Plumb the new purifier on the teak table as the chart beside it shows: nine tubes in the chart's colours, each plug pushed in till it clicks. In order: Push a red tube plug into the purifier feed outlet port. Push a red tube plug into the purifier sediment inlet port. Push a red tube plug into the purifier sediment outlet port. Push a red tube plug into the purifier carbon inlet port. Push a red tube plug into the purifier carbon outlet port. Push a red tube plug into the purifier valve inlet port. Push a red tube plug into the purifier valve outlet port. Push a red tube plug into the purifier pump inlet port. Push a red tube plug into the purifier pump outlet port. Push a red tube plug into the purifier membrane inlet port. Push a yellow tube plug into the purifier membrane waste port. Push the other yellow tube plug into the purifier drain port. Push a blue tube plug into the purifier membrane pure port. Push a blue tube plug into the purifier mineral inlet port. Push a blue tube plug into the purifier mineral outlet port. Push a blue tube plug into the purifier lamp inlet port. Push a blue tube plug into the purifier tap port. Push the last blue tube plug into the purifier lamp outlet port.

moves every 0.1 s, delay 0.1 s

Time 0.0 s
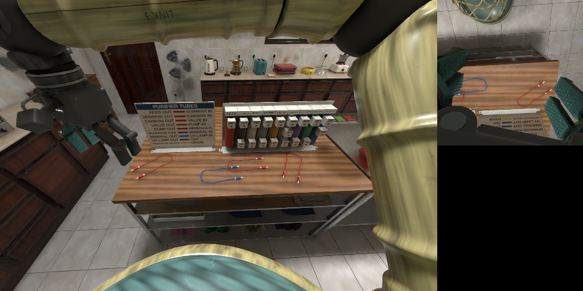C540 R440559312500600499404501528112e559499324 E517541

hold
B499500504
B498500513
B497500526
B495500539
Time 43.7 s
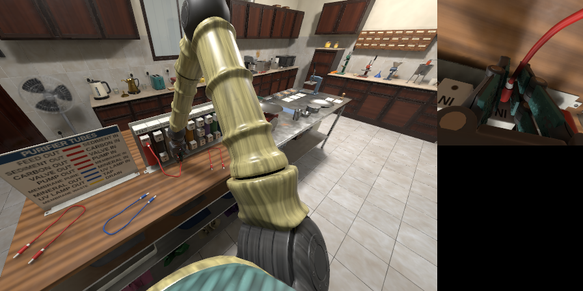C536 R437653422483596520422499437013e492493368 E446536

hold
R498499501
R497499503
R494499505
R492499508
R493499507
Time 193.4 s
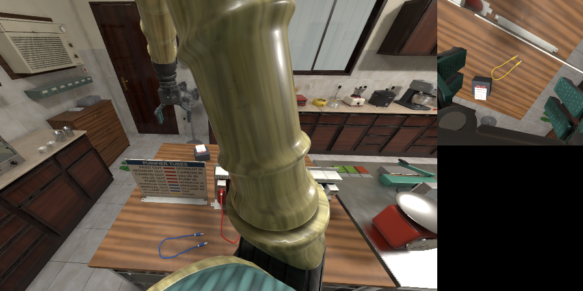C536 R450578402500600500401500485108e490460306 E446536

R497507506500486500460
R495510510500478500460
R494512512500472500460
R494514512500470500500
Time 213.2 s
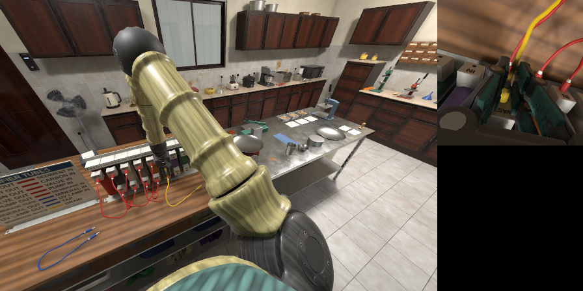C536 R417673411496600508412500453013e453511357 E446536

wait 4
R500500499500500500516
hold
hold
R500499500
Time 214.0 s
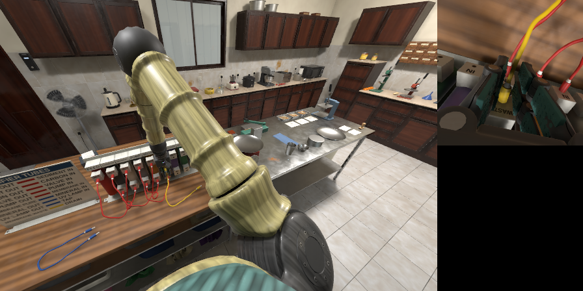C536 R417673411496600508412500453030e453511357 E446536

R500496499
R501486498501500500500
R505476496501501500500
R515471493500505500500
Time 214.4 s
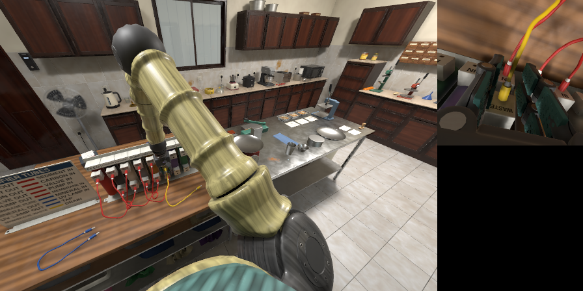C536 R418669411495600509412500453029e455506354 E446536

R528473491499509499500
R544485495498515499500
R557496499497521499500
R563501500497524499500
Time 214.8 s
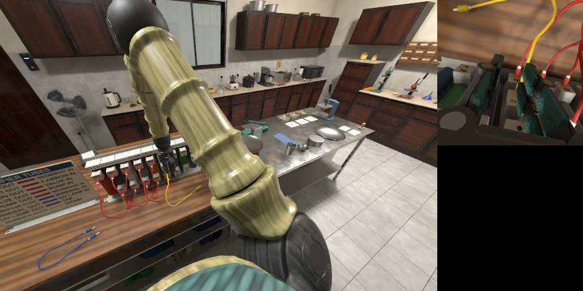C536 R433660409498600508405500470029e463497353 E446536

R564501500497525499500
R562504498497526499500
R553512496498527500500
R532528496498526500500
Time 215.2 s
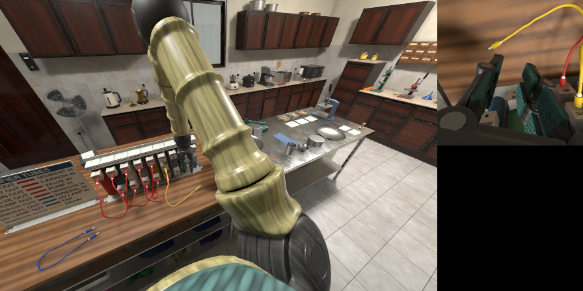C536 R460662409500600504400500509029e473495359 E446536

R511541496497523500500
R498546496498516500500
R494542497500510500500
R497534497500505500500
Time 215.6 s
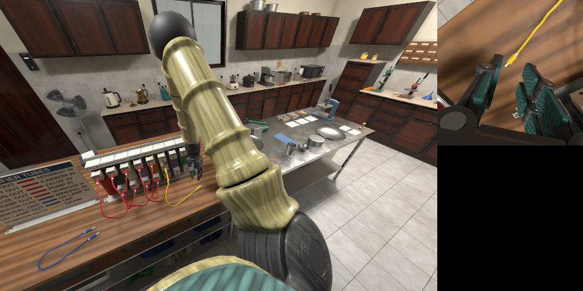C536 R465680407501600500407500538029e470509369 E446536

R500524498500502500500
R500512499
hold
hold
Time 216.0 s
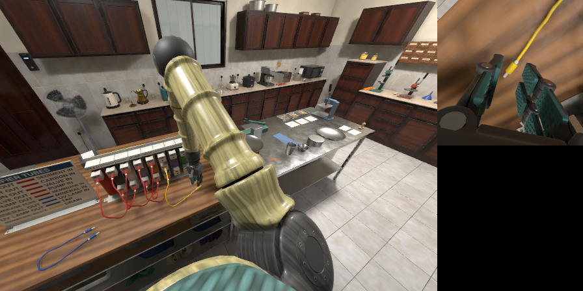C536 R465688407501600500409501541029e469515372 E446536

R500499499
hold
hold
R499499499
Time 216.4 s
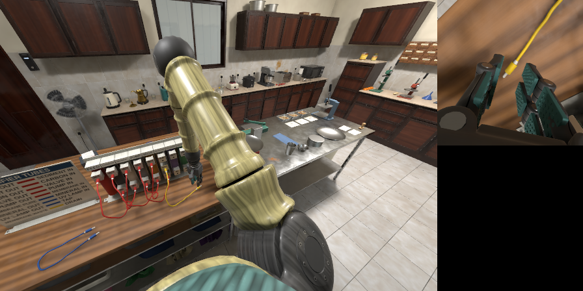C536 R465688407501600500409500541029e469515373 E446536

hold
hold
hold
hold
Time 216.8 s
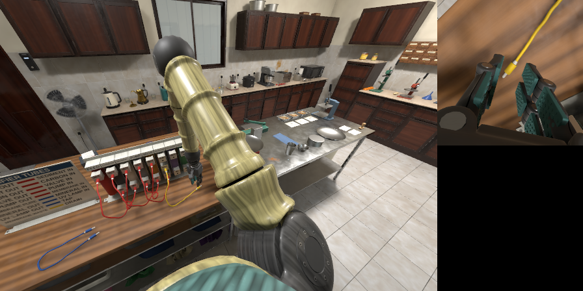C536 R464688407501600500409500541029e469514373 E446536

R498509498501502500506
R495518497502505499500
R492525497503507498500
R491528497504508498500
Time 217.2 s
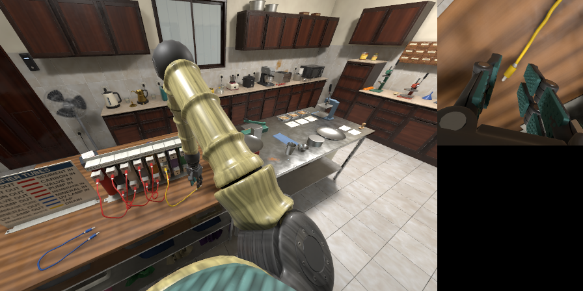C536 R463693406502600502411501546035e463521373 E446536

R494527497504506498500
R497524498503504499500
R499520499
R500515500
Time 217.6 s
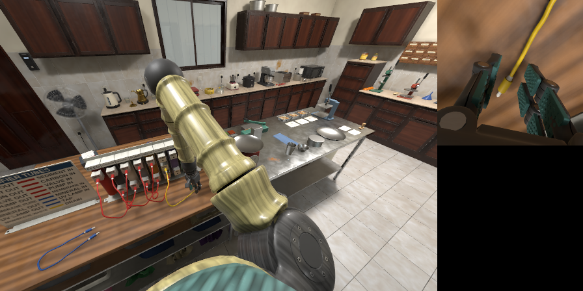C536 R461704405505600506415501553035e458529374 E446536

R500507501
R500502499
hold
hold
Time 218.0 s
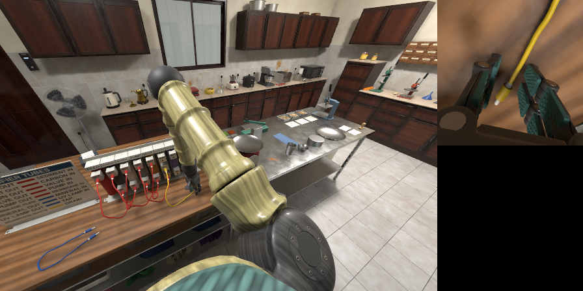C536 R461708405504600507415500553035e458532376 E446536

R500500499500500500464
hold
hold
hold
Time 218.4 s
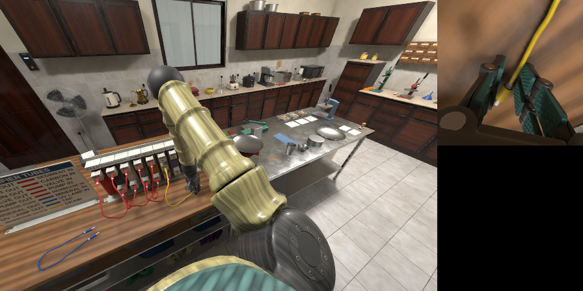C536 R461708405504600507415500553014e458532376 E446536

R500500500
hold
hold
hold
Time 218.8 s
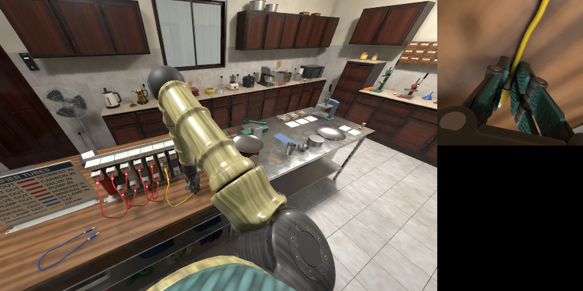C536 R461708405504600507415500553013e458532376 E446536

hold
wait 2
R500491500500495500500
R500481500500489500500
R500471499500483500500
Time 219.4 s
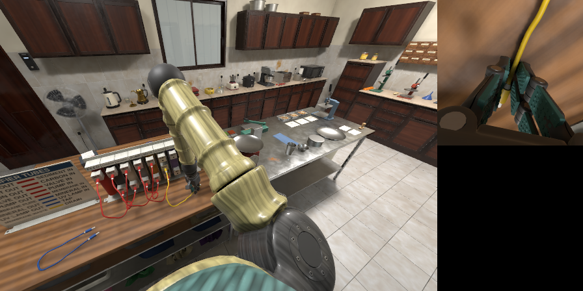C536 R461704405504600507411500546013e460529375 E446536

R500463499500478500500
R501458501500474500500
R503456506500471499500
R507459514500470499500
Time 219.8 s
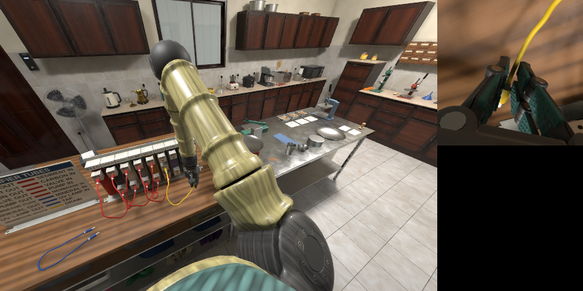C536 R461687406501600508400500508013e468512371 E446536

R510464521500471500500
R512471526500473500500
R513476528500476499500
R511483526500480499500
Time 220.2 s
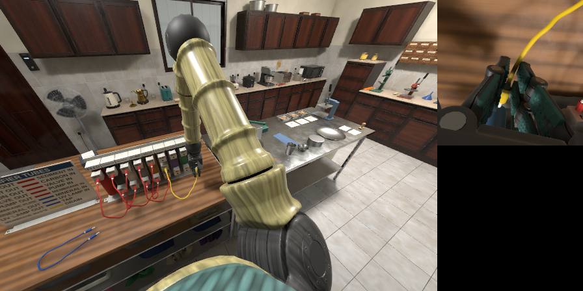C536 R466673417497600508406500467013e483503372 E446536

R506490522500485500500
R499499519500491500500
R495505515
R495505508
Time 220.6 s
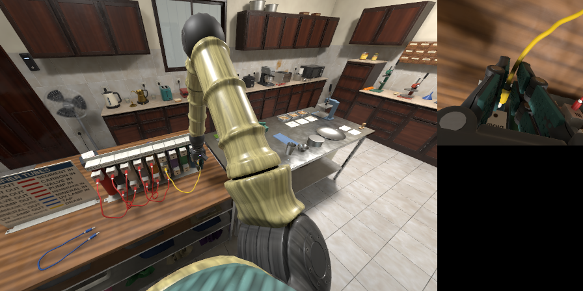C536 R466672426497600506412500453013e489504376 E446536

hold
R500499499
hold
hold
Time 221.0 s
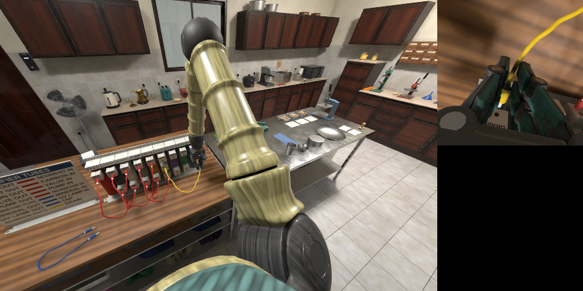C536 R466672427496600507412500453013e488505377 E446536

R499500500
hold
R499499499
R499499499
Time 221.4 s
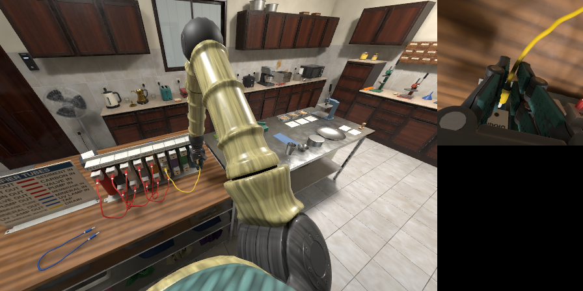C536 R466673426496600507412500453013e489505376 E446536

hold
hold
R498499503
R496499506
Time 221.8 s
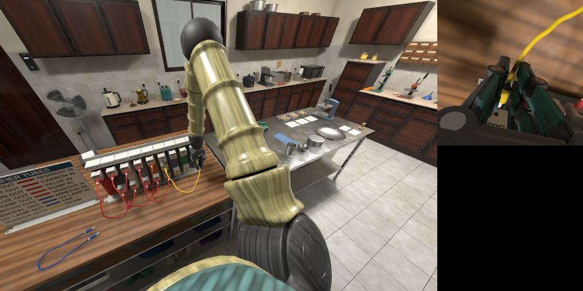C536 R465672427496600507412500453013e488505376 E446536

R496499506
R497500505
R497500505
R497499504
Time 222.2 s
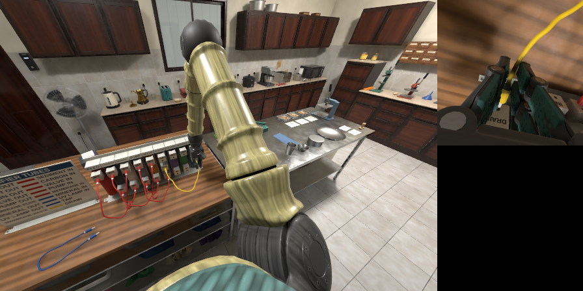C536 R464672430496600507412500453013e488506377 E446536

R497499505
R496499507
R494499511
R492498515
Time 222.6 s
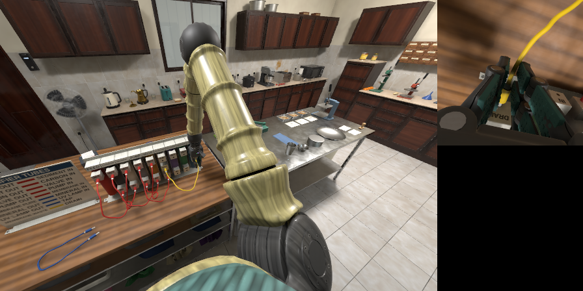C536 R462673433497600506411500453013e486508378 E446536

R493499511
R495499507502500501500
R497499503
R498498502
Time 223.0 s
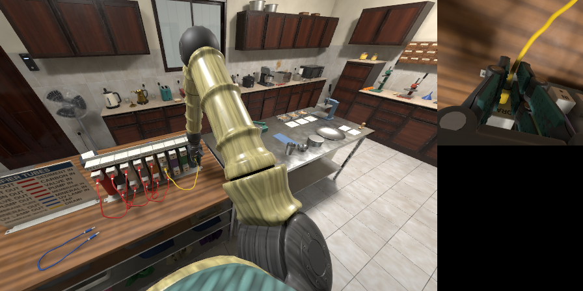C536 R461673435497600506411500454013e486509379 E446536

hold
hold
R499500500500500500500
hold
hold
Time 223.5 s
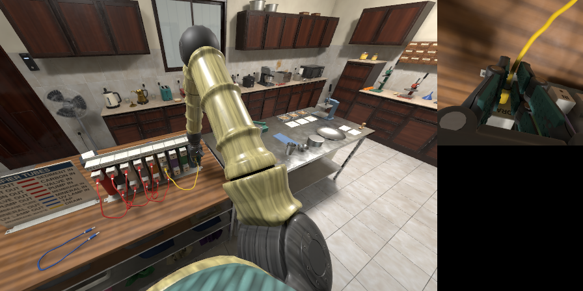C536 R462673434497600506411500454013e486509378 E446536

hold
R500500500
hold
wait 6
R500500500500500500516
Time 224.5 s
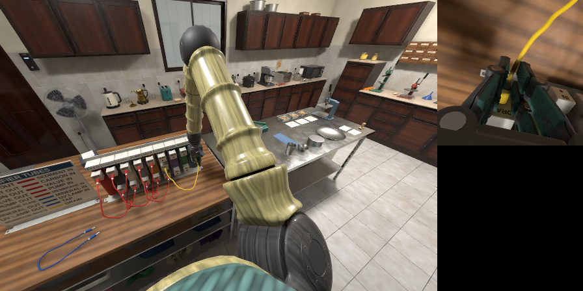C536 R462673434497600506411500454013e486509378 E446536

hold
hold
hold
R500497498
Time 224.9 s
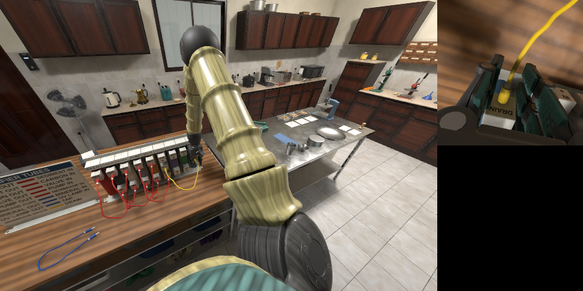C536 R462673434497600506411500454029e487509378 E446536

R501486496501500501500
R502472493
R505457489500500500500
R505447485499500499500
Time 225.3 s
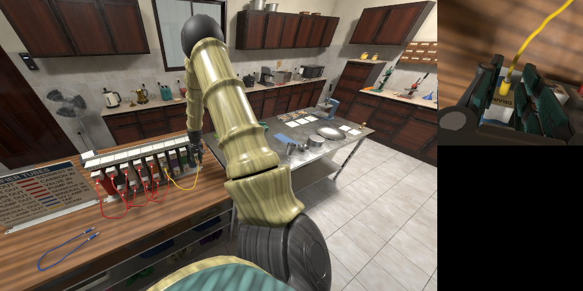C536 R463662432496600506411500454029e490500372 E446536

R498442481498502499500
R487445476498505499500
R470463470499510499500
R452483466499514499500
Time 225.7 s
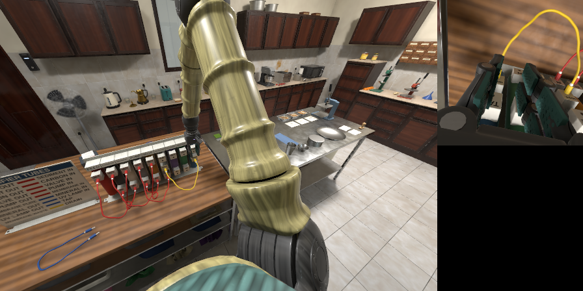C536 R457640422497600505408499461029e488484355 E446536

R443496465498516499500
R441501465498516499500
R443502466499516500500
R444502465499516500500
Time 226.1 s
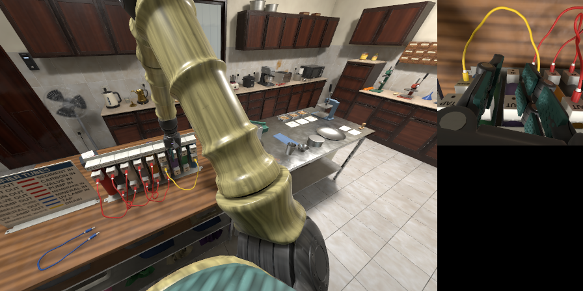C536 R433639406500600504401500485029e466485339 E446536

R444502465499516500500
R442502465499517501500
R442502466500517501500
R444502465499516501500
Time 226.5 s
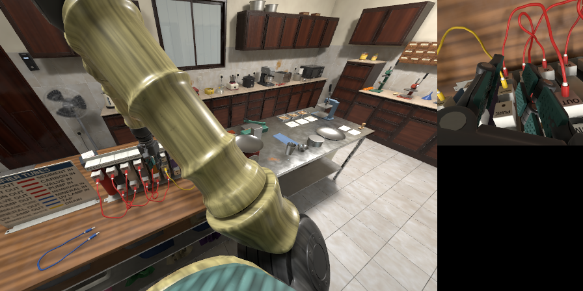C536 R408640390501600504401500511029e447490321 E446536

R444501465499516501500
R443501466499516501500e479512477
R443503466499516501500e490509494
R444502467500516501500e494508501
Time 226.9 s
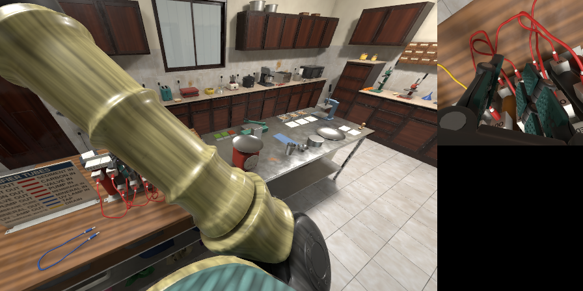C536 R383641375501600502406500535029e436496310 E446536

R444501467500516501500e493509504
R444501466499516501500e491512506
R443502465499516501500e490515508
R443502466500516501500e489518510
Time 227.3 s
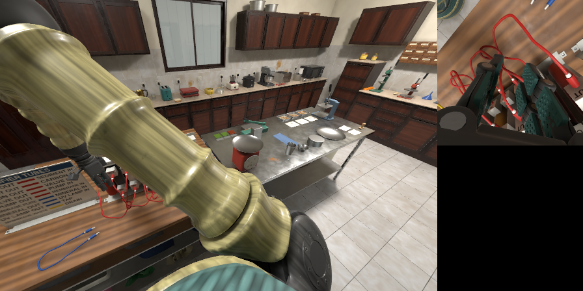C536 R358642359502600501418501557029e432502311 E446536

R443502467499516502500e487521508
R444503467499516502500e484525506
R445508467500516501500e482531509
R447516468500515501500e480537509
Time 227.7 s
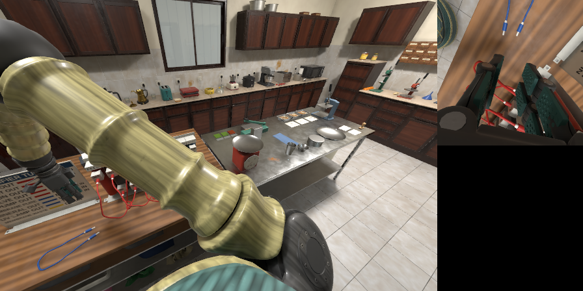C536 R333644343501600501434500576029e424514313 E446536

R460535477499512502500e480543512
R474552486500508502500e479547510
R488561494
R497563498
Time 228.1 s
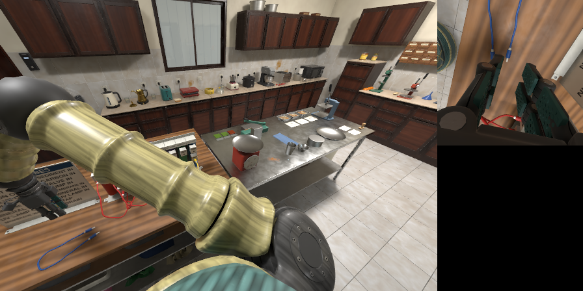C536 R321664335501600500445500583029e415534315 E446536

R501559500
R501553501
R501542502500500501500
R502531501
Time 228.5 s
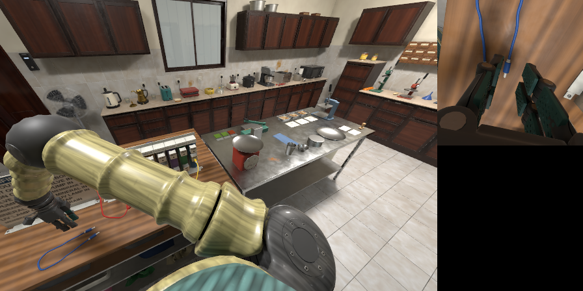C536 R321687335501600500445501583029e410550316 E446536

R502517501
hold
hold
hold
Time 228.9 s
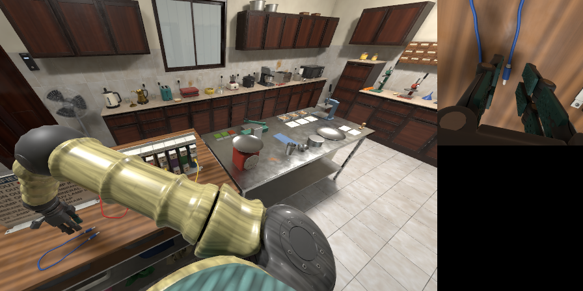C536 R321691336500600500445500583029e409553317 E446536

hold
hold
R501499500e502499505
Re502499505
R501500501
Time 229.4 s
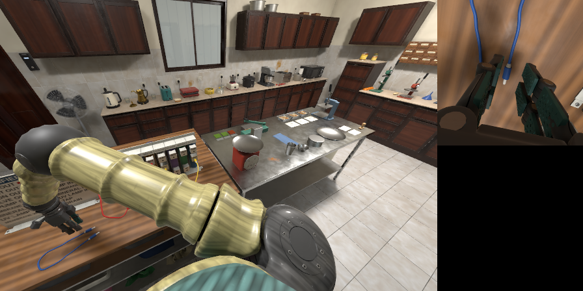C536 R321691336500600500445500583029e410553318 E446536

hold
hold
R500512500500498500496
R501525500500496500500
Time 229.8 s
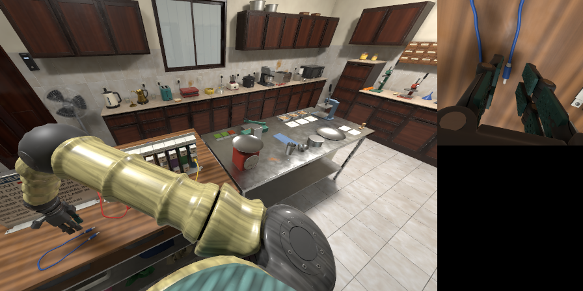C536 R321692336500600500445500583029e410553318 E446536

R501532500500496500500
R500530500500497500500
R500525500
R501519500
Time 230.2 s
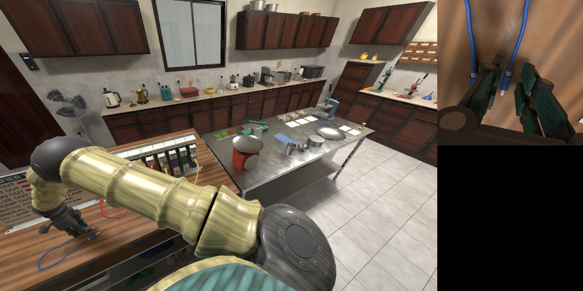C536 R322705336501600500440501580025e408566319 E446536

R501510500
hold
hold
hold
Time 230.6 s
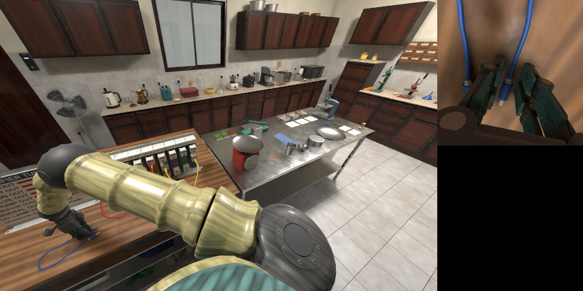C536 R322709336500600500440500580025e407568319 E446536

R500500499500500500474
hold
hold
hold
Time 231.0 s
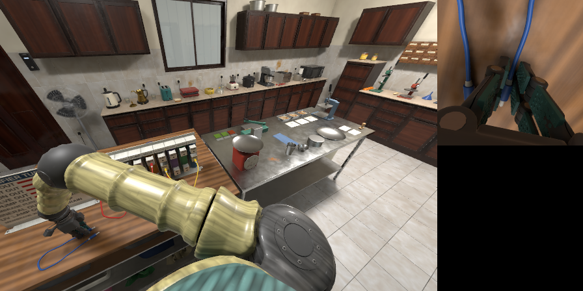C536 R322709336500600500440500580013e407568319 E446536

hold
hold
R499485500
R498469499
R497451498
